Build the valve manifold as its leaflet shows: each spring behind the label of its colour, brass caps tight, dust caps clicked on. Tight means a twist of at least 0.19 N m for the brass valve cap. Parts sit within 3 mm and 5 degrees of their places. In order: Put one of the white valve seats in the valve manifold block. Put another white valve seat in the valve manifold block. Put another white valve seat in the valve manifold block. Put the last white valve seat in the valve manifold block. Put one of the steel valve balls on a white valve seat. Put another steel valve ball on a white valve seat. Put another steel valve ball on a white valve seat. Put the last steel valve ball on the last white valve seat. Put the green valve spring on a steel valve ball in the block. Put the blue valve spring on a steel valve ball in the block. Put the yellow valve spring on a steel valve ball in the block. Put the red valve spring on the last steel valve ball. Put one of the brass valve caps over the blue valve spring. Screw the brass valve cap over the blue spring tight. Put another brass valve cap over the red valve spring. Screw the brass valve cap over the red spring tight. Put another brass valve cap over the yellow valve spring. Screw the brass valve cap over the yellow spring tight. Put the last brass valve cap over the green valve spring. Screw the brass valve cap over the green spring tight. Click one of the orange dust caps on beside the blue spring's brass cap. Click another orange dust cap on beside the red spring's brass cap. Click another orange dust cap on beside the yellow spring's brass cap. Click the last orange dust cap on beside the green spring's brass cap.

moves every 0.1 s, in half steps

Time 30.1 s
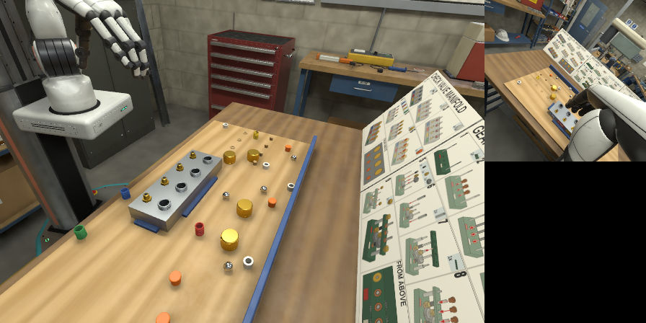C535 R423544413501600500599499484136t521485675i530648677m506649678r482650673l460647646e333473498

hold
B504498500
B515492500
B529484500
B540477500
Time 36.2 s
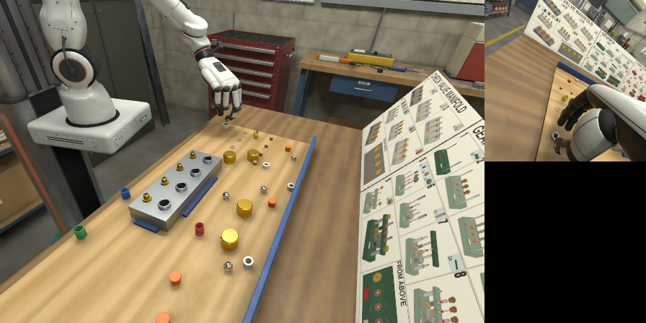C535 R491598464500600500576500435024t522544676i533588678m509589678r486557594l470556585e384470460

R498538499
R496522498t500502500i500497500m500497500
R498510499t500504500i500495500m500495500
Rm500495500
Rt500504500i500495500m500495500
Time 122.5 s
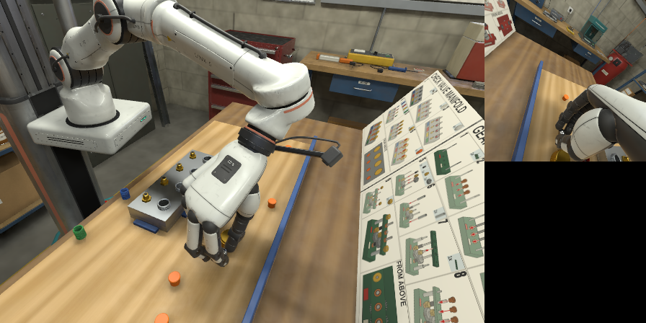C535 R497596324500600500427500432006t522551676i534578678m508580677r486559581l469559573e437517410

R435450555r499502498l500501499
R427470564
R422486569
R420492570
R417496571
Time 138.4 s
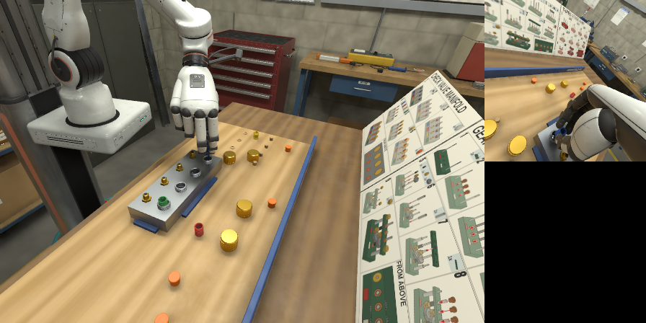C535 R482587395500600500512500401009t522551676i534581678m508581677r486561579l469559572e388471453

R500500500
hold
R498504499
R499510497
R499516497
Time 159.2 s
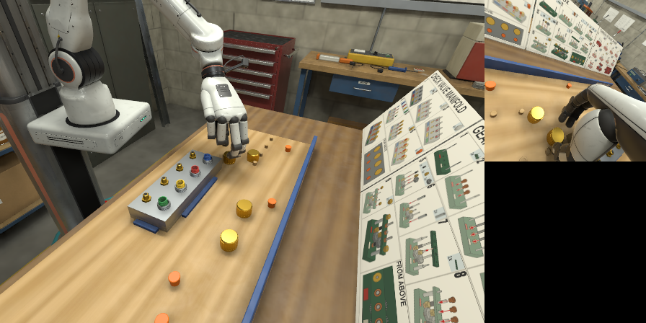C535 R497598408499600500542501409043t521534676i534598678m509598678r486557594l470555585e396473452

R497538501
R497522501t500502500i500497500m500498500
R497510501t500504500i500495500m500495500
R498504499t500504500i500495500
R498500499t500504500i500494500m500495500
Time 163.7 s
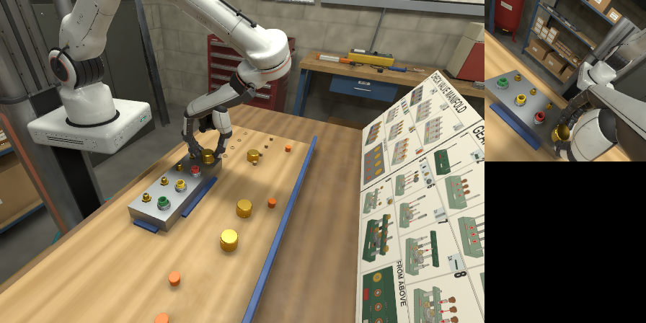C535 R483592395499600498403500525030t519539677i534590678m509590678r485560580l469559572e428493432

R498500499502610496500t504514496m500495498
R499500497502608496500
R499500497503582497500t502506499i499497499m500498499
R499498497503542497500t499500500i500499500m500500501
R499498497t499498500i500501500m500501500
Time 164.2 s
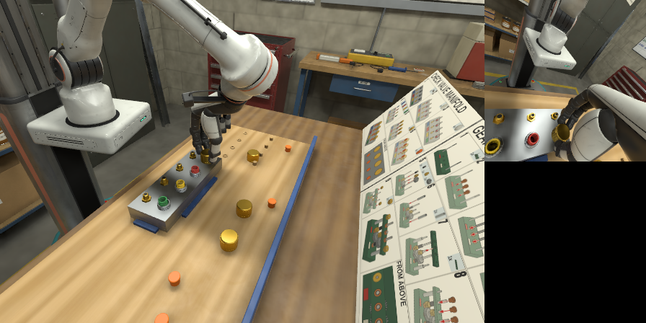C535 R483592395498600500450499587032t519539676i534592679m509592678r485560580l469559572e425494423

R499498497500504496500t500498500i500501500m500501500
Rt500497500i500502499m500501499
R498498499501498498500t500496500i500502499m500502499
R499500502500468500500t500497500i499503499m500503499
R499500502500426500500i499503500
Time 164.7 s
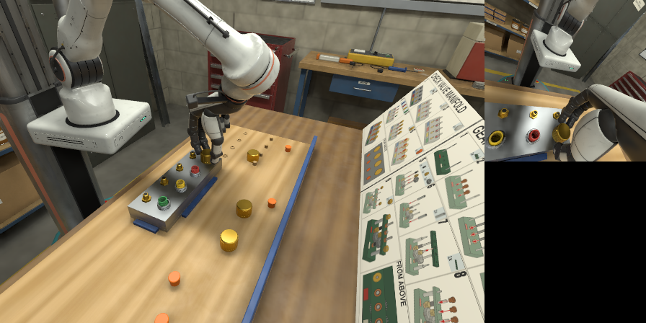C535 R483592394500600500437500578040t519535676i534596678m509596677r485560580l469559572e425494423

R500498504500400500500i500501500m500502500r501500500l499500500
R500498504499392502500t501500501i500501501m500500501r501498503l499499502
R498498504498388504500t502501500i500501500r501497509l500497508
R498498504498390504500r500499507l501498505
R498496504499392502500r499499504l502497505
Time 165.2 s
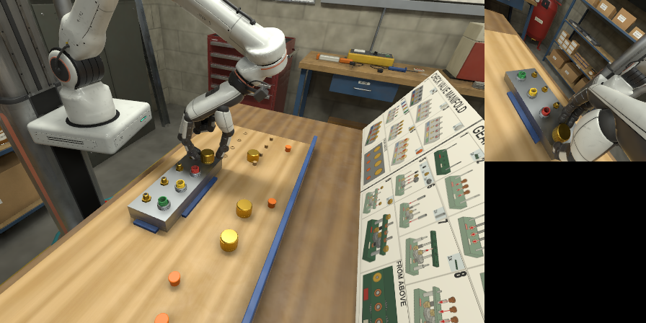C535 R483593395501600501401501489040t521536676i534597678m509597678r487558587l469557578e427491435

R497496503499390502500r499500503l502498504
R497496501497390501500i500499500
R499498502497390501500r500500503
R498498504498390499500r500500503l500500502
R497496503498390499500r500500503
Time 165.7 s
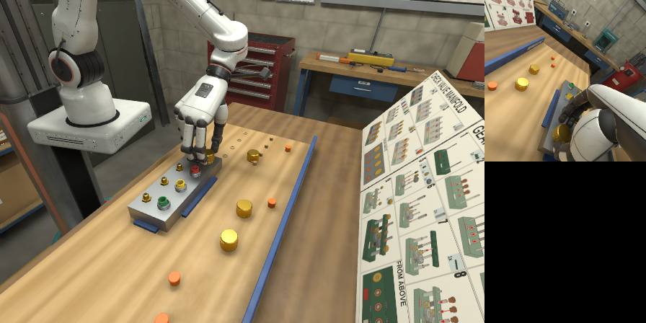C535 R483593394500600501458501409040t521536676i534597678m509597678r486558592l470554583e409477448

R495496502498396499500l500501502
R495496502500398500500r500499502
R497498503501406498500
R497496501499418497500
R496498500499426497500
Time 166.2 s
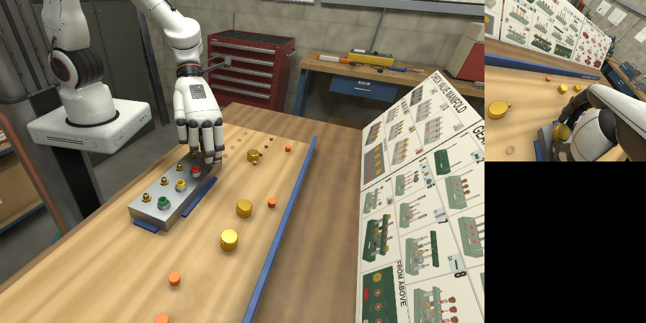C535 R482593394498600500543501410040t521536676i534597678m509597678r486557594l470555584e386471452

R496496500502440496500t500504500i500496500m500495500
R498496499502468496500
Ri500496500m500495500
R498498499499498497500t500499500i500501500m500499500
Rt501504499i500498499m500498499r500501499
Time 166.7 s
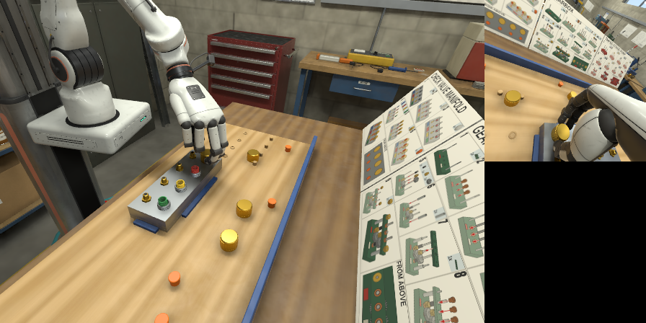C535 R482593394500600500562500421034t521538676i534594678m509592678r486557594l470555584e381470453

Rt501510498i499496499m500495498r500500496l501501497
Rt501515496i499493498m500493497l501501496
R499498502500514500500t501513497r500500496
R499500502500540500500t501513497i499493499r500500496l501501496
R500498500500560500500r500500496
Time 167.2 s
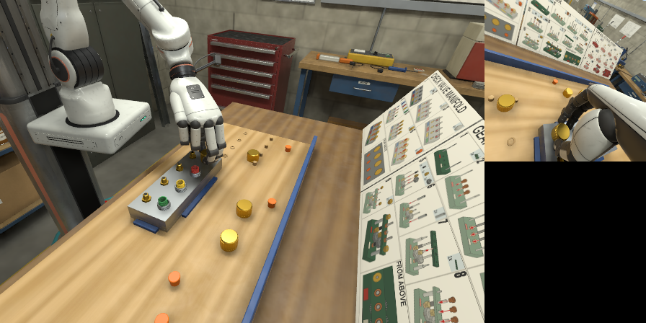C535 R482593394500600500545500411030t521540676i534592678m509591677r486557588l470557579e382470453

R500498500500572500500r500501496l501501497
R500500500499584502500t502513497r500501496l500501497
R503498499499596502500
R503498499499602502500i499494498r500501496l500501497
R501500498501606503500
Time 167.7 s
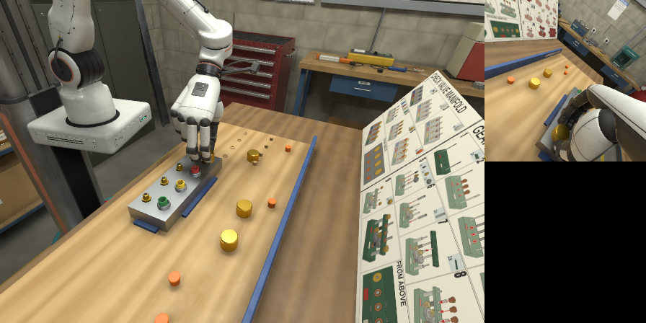C535 R482593395501600499463500407030t520540676i534591678m509591677r486558582l470558574e401474450

R501500498501608503500r499501497l500501497
R501498498501610503500
R501500498502610501500t504514497r499502498
R501500498500608500500
R499498497500610500500
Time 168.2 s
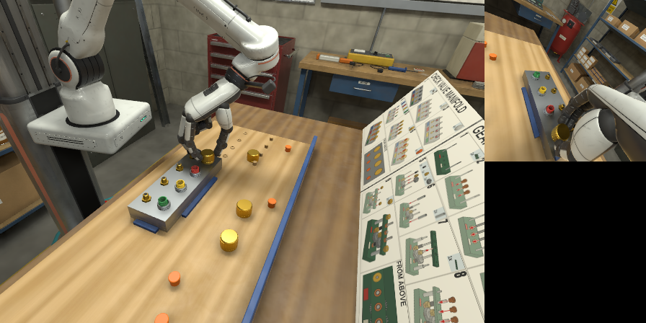C535 R483593395500600499402500483030t520540676i534592678m509591677r486560580l469559572e424487440

R500500496503610499500
R500500496503610499500
R499498497501610498500
R497498497502608496500
R497498497502602496500t502510498i499495499m500495499r500501500
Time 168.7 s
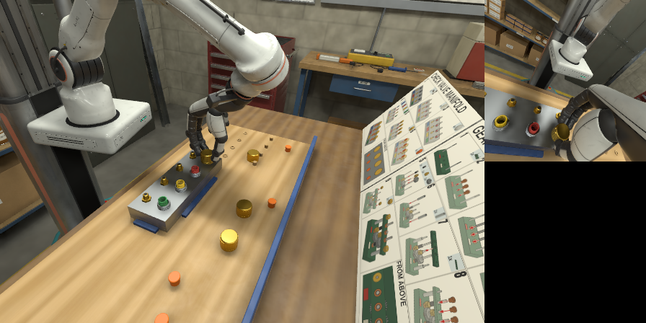C535 R483593395499600499434500575030t521541676i534592678m509591677r486560580l469559572e427495426

R497498497502566496500t501503500i500498500m500499500
R497498497502526496500t500499500i500501500m500501500r500499500
Ri500501500m500501500r500499500
R498498499501502498500t500498500i500502500m500502500
R498498499501500498500t500498500i500502500m500502500
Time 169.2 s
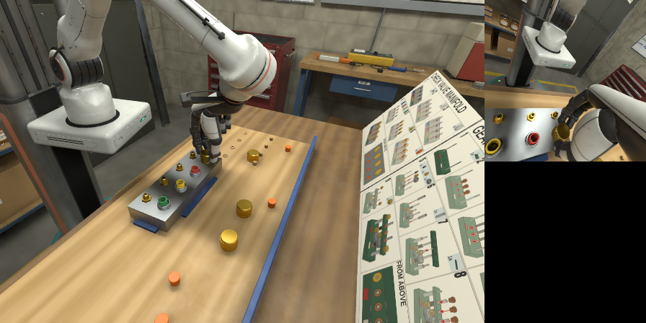C535 R483592394499600500451500587034t520539676i534594678m509594678r486559580l469559572e424494422

R497498501501490498500i500502500
R497498501500452500500
R499500502500414500500
R500500504500396500500
R500498504499390502500l499500500
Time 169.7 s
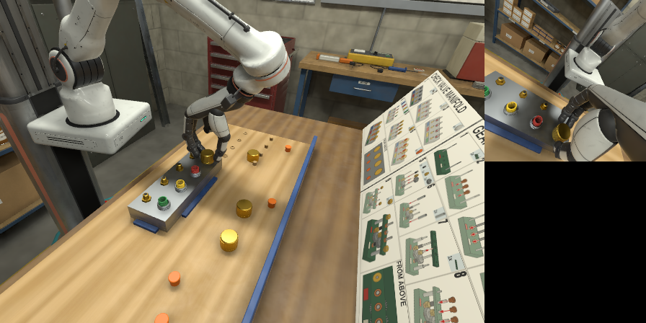C535 R483593395501600501409501541037t520538676i534596678m509595678r486559580l469559572e428494428

R498498504498392504500
R499498502498390504500t501499500m500501500r501498503l500499502
R499498502497392501500r501498509l501497508
R498496504497392501500t501499500l501498505
R497496503497392501500m500501500r499499505l501498508
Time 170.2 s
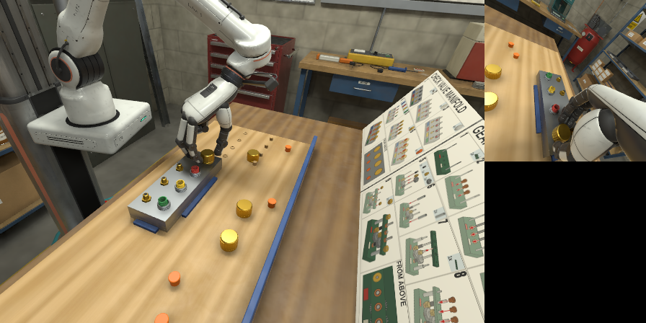C535 R483593395500600501418501443039t521537676i534596678m509596678r487557588l469557578e420484442

R497496501497392501500r499500503l501499506
R497498501498392499500r499500503
R497498503500392500500r500500503
R497496503500394500500r500500503
R497496503499400497500
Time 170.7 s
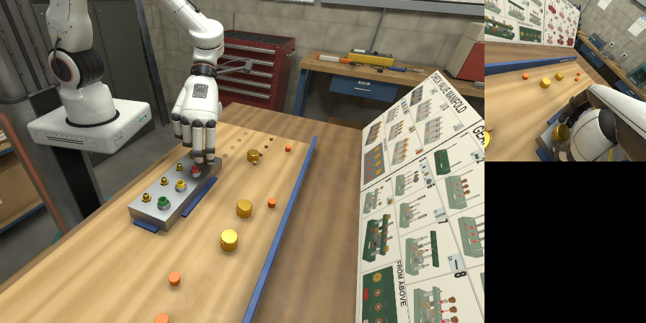C535 R482593394498600501504501400039t521536676i534596678m509597678r486557593l469555584e396473450

R497496503499410497500
R497498503499422497500r500500501
R497498501502430496500t500501500i500498500m500498500
R496496498502452496500t500504500i500495500m500495500
R497494497500478496500i500495500m500495500
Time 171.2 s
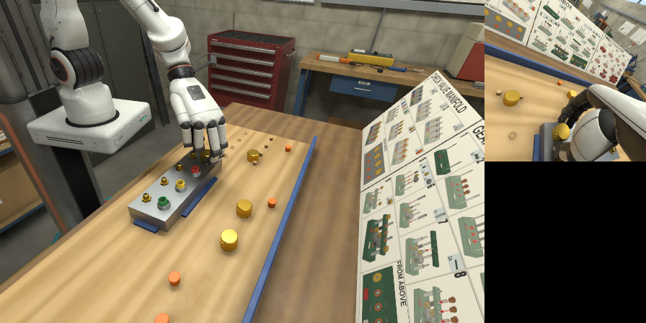C535 R482593394499600500559501420036t521538676i534595678m509595678r486557594l469555584e382470453

R501496498499494497500t500504500i500498500m500495500
R500498500t500499500i499500500m500495500
Rt501503499i499496499m500498499
Rt501509498i499494498m500497498r500501497l501501497
R497500501500502500500t501511498i499493499m500496498r500500496l501501496
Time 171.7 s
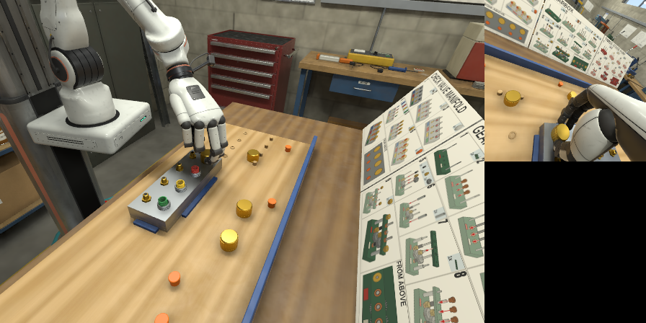C535 R482593394500600500561500421031t521539676i534592678m509591678r486557592l470556583e381470453

R497500501500524500500i499494499r500500496
R499500502500550500500t501510498r500500496l501501496
R500500500500564500500t501510498i499493498m500495498r500500496
R500500500500576500500t502512497m500494498r500501496l501501497
R500500500499588502500t502514497i499492498r500501496l500501497
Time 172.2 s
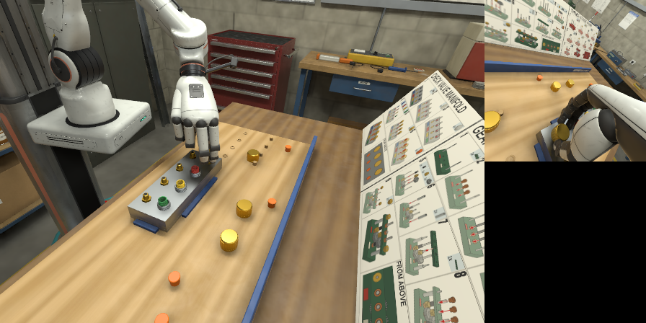C535 R482593394501600500512500401030t521540676i534592678m509591678r486557586l470558577e388471452

R502500501499598502500r500501496l500501497
R503500499499604502500r499501496l500501497
R501500498499608502500r499501497l500501497
R501500498501606503500
R501500498502608501500r500502498
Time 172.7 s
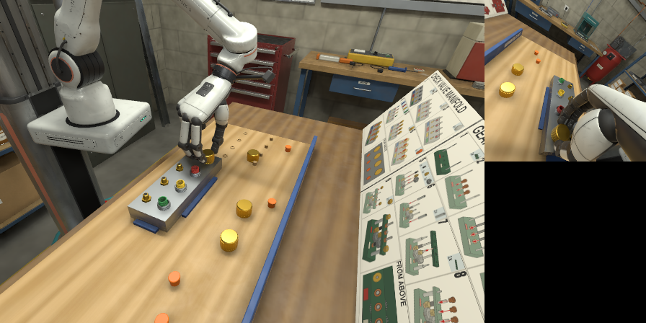C535 R482593395501600499431500428030t520540676i534591678m509591678r486559581l469559573e413480446

R501500498502610501500
R501500498502608501500
R499500497502608501500
R499500497501608498500t504514497r499501499
R499500497501608498500
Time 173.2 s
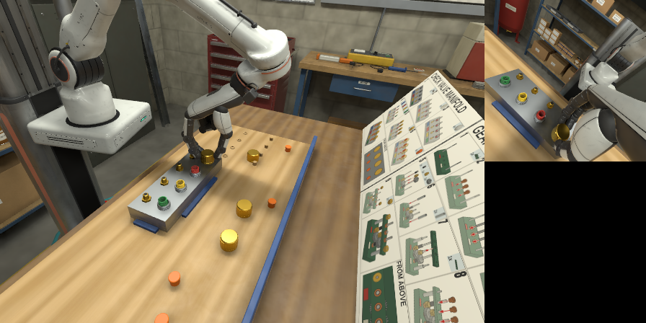C535 R483593395500600499402500522030t520540676i534591678m509591678r486560580l469559572e428493433

R499500497503608497500
R498500495502610496500
R497498497502590496500t502508498i499496499m500496499
R497498497502550496500t500501500i500499500m500499500
R497498497502516496500t500499500i500501500m500501500
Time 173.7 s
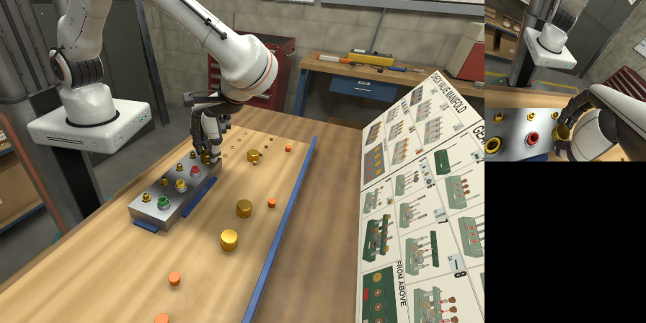C535 R483593395499600500449500586031t520540676i534592679m509592678r485561579l469559572e425494423

Rt500498500i500501500m500502500
Rt501498500i500502500m500502500
Rt501497500i500502500m500502500
R499498502500478500500i500504500m500503500
R499498502500436500500t500498500m500503499
